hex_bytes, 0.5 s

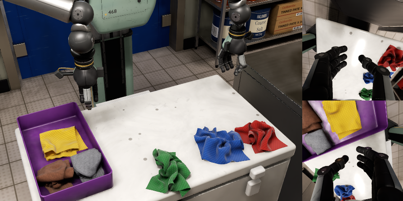R -211 769 1012, -1 100 2, -14 -2 99, 20, tips 0 -19 145, 23 18 147, 0 19 146, -23 18 147. L 313 787 1246, 1 100 1, 58 0 -82, 28, tips 0 24 145, 23 -22 146, 0 -22 146, -23 -22 147. Base. Camera 1780, 0 60 80, 100 0 0

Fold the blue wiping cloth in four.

2E17CC83180E817AAAD718007CD81B80081781080081280E800817811805800801800800800C7C800800800800800800800800800800800800800800800
